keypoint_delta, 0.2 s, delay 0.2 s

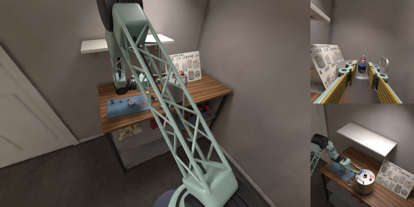R 74 433 804, 91 0 40, 40 0 -91, 36. Camera 658, 0 66 75, 100 0 0

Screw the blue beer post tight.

R500496500498505504502505496
